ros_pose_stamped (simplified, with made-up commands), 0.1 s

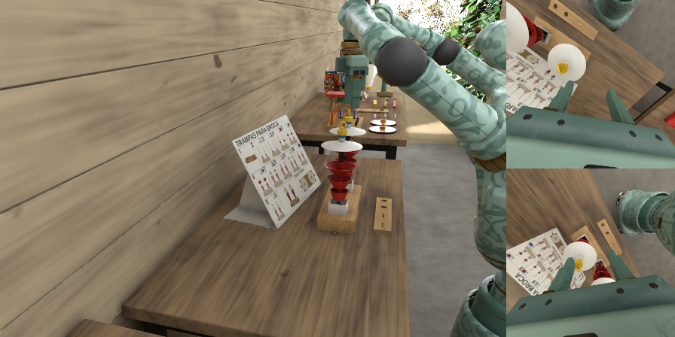R 526 -54 1146, 0 0 -100, -100 -2 0, 60. L 464 235 1148, 0 0 -100, -64 77 0, 60. Base. Camera -12 1258 1344, 59 -74 -33, -79 -62 -2
right_pose: {position: {x: 0.5258, y: -0.0540, z: 1.1463}, orientation: {x: -0.715, y: 0.699, z: 0.002, w: 0.000}}
right_gripper: {position: 0.0603}
left_pose: {position: {x: 0.4640, y: 0.2347, z: 1.1482}, orientation: {x: -0.339, y: 0.941, z: -0.002, w: 0.001}}
left_gripper: {position: 0.0602}
base: {forward: 0.0000, left: 0.0000, turn_left: 0.000}

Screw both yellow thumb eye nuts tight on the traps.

finished: true
